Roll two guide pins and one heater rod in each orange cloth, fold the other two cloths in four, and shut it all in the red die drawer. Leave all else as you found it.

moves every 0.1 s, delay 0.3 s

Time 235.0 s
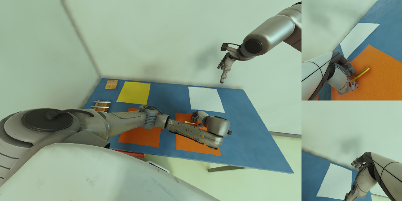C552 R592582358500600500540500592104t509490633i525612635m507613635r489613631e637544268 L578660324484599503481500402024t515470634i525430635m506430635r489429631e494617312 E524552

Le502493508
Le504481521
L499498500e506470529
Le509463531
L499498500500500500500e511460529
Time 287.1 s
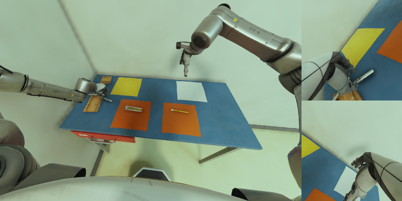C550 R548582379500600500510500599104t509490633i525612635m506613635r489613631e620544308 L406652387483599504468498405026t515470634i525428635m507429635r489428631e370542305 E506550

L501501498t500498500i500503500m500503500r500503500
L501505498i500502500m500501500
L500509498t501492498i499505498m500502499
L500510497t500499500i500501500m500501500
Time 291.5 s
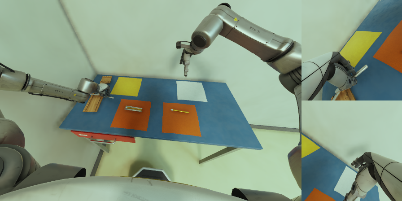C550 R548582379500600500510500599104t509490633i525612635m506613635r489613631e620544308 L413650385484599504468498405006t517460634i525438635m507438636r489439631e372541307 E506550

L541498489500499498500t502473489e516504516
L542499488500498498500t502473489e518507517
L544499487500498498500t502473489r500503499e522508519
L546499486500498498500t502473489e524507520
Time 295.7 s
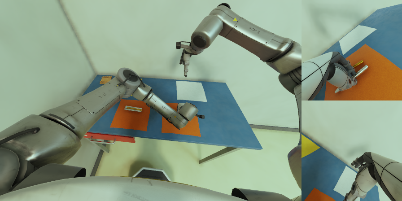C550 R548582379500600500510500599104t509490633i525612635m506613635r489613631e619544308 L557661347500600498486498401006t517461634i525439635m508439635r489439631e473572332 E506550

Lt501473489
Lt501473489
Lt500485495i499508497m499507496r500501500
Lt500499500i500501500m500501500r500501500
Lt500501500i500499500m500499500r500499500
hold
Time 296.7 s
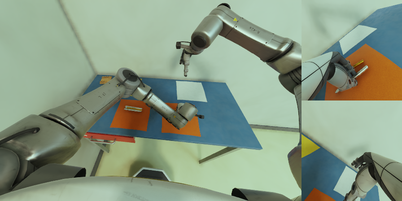C550 R548582379500600500510500599104t509490633i525612635m506613635r489613631e619544308 L556661347500600498486498401010t516463635i525437635m507437636r489439631e472572332 E506550

Lt499505500i500495500
Li500498500
Lm499499500
hold
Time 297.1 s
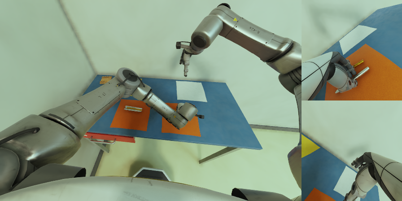C550 R548582379500600500510500599104t509490633i525612635m506613635r489613631e619544308 L556661347500600498486498401016t516466634i525433635m507434636r488434631e472572332 E506550

hold
hold
L499493499
L498486499r500499501
L497480500
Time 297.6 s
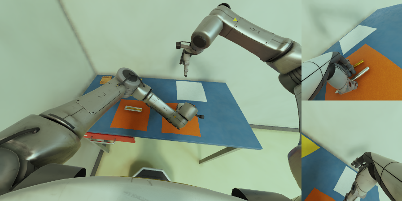C550 R548582379500600500510500599104t509490633i525612635m506613635r489613631e619544308 L556661347500600498486498401022t515468634i525431635m506430635r488431631e472572332 E506550

L492478502t500501500i500499500m500499500r500498500
L476476506e476479511
L460475510e461475514
L452483513i500499500e455481512
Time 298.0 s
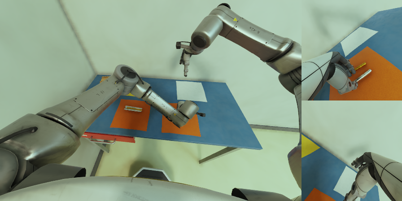C550 R548582379500600500510500599104t509490633i525612635m506613635r489613631e619544308 L555654348500600498486498401022t515468634i525431635m506430635r488430632e470568334 E506550

L452493513500499500500e456489508
L452498513e457492505
L452498513e456494502
L450498514500499501500e454493500
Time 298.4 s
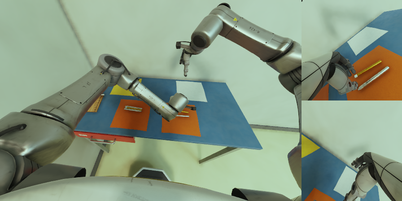C550 R547582379500600500510500599104t509490633i525612635m506613635r489613631e619544308 L540647352500600499486499401024t515469634i525430635m506429635r488429631e457560338 E506550

L448499514e454493498
L447500514499499500500e454491496
L447498515499498500500e454491493
L446498515e454492490
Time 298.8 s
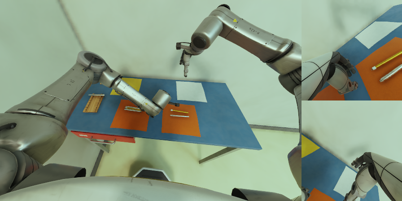C550 R548583379500600500510500599104t509490633i525612635m506613635r489613631e619544308 L519647358500600499488499401024t515469634i525429635m506429635r488429631e438558339 E506550

L446499515e456491488
L446499514500499500500e455490485
L445498515e457490483
L445499515500499500500e460493482
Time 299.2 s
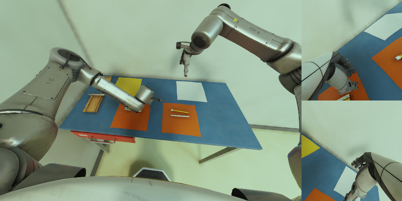C550 R548582379500600500510500599104t509490633i525612635m506613635r489613631e619544308 L497647365500600498489498401024t515469634i525429635m506429635r488429631e418553336 E506550

L445499515e462493481
L446499515500499500500e466491480
L446499515500498500500e469491480
L448499515e475493481
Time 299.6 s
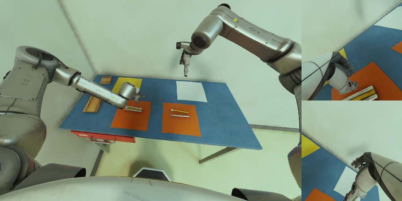C550 R548582379500600500510500599104t509490633i525612635m506613635r489613631e620544308 L474646371501600498491498400024t515469634i525429635m506429635r488429631e399549329 E506550

L448499514e476492481
L449499514500499501500e480493483
L450499513e481495483
L452498513501498500500e486496486
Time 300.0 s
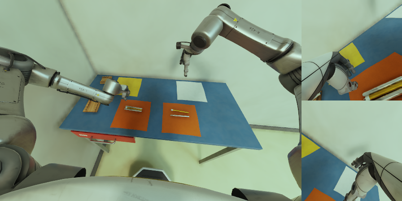C550 R548582379500600500510500599104t509490633i525612635m506613635r489613631e620544308 L451646378501600498492498400024t515469634i525429635m506429635r488429631e385545320 E506550

L453498513
L456498513500499500500
L457499512
L459499511500499500500
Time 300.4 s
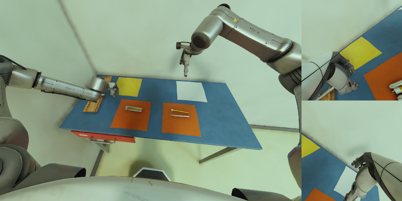C550 R548582379500600500510500599104t509490633i525612635m506613635r489613631e620544308 L429646384501600498494498400024t515469634i525429635m506429635r488429631e376542311 E506550

L461499510
L464498510501498501500e499499499
L467498509e501498501
L470499508
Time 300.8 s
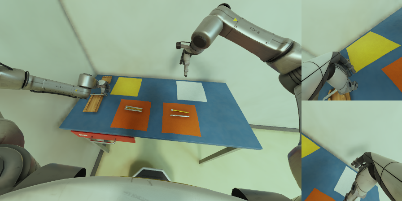C550 R548582379500600500510500599104t509490633i525612635m506613635r489613631e620544308 L409646390501600498495498400024t515469634i525429635m506429635r488429631e370541305 E506550

L472500507500499500500
L474503506
L477508506
L480512505
